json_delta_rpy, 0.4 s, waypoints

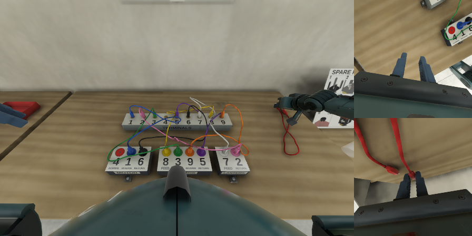R 588 -535 33, 70 -16 -70, 24 97 2, 14. L 326 420 209, 25 -22 -94, -67 -74 0, 30. Base. Head 0 46. Camera 110 0 433, 70 0 -72, 0 -100 0

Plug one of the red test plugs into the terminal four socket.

{"right": {"position": {"x": 10.3, "y": 43.7, "z": 111.6}, "rotation": {"roll": 9.4, "pitch": 9.6, "yaw": -0.5}, "grip": 0.00}, "left": {"position": {"x": -0.3, "y": 0.0, "z": 0.1}, "rotation": {"roll": 0.1, "pitch": 0.1, "yaw": 0.0}}, "base": {"forward": -0.2, "left": 0.0, "turn_left": 0.0}, "head": {"pan": 0.1, "tilt": -0.1}}
